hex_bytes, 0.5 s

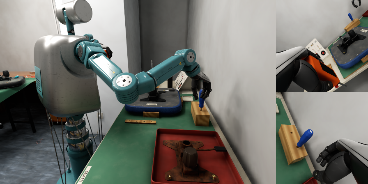R 284 281 724, 0 100 -1, 95 0 32, 20, tips 15 29 124, 24 64 125, 7 64 125. L -274 145 1387, 21 98 -2, -97 21 9, 36, tips 15 -22 124, 21 -72 126, 4 -73 125. Base. Camera 492, -2 32 95, 100 5 0

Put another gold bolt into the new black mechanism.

800800800800800800C9F800800800800800800800800800800800800800800800C7A80080080080080080080080080042163669F
